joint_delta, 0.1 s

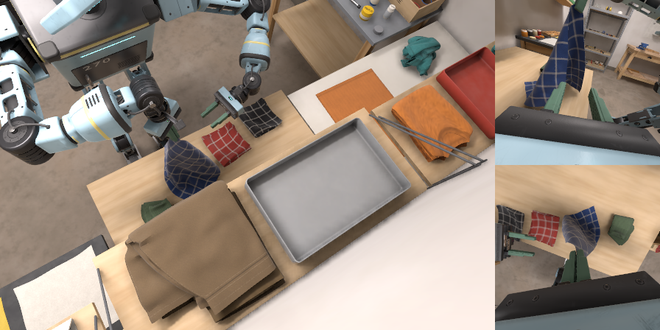R joints 123 11 -81 96 88 -90 53, 480 42 1061, 21 15 -97, 54 -84 -1, 2. L joints 56 72 -54 113 -26 41 83, 421 198 932, 16 -97 -20, -99 -16 1, 44. Torso joints 422. Base. Camera 918 -84 1988, -25 27 -93, 53 84 10

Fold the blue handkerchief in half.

R533518531517538466513498 L500500500500500500501500 B500500500
